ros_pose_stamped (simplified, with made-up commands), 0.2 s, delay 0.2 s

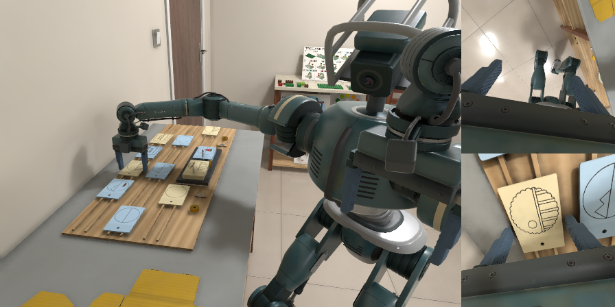R 398 -647 28, 1 1 -100, -67 74 0, 84. L 357 215 309, 0 0 -100, 0 -100 0, 110. Base. Camera 717 336 560, -55 -71 -43, -79 61 2
right_pose: {position: {x: 0.3985, y: -0.6472, z: 0.0281}, orientation: {x: -0.361, y: 0.933, z: 0.001, w: 0.005}}
right_gripper: {position: 0.0836}
left_pose: {position: {x: 0.3571, y: 0.2148, z: 0.3088}, orientation: {x: 1.000, y: 0.001, z: 0.000, w: 0.000}}
left_gripper: {position: 0.1100}
base: {forward: 0.0000, left: 0.0000, turn_left: 0.000}

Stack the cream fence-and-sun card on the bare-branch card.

right_pose: {position: {x: 0.3985, y: -0.6473, z: 0.0289}, orientation: {x: -0.361, y: 0.932, z: 0.001, w: 0.006}}
right_gripper: {position: 0.0337}
base: {forward: -0.0001, left: -0.0001, turn_left: 0.000}
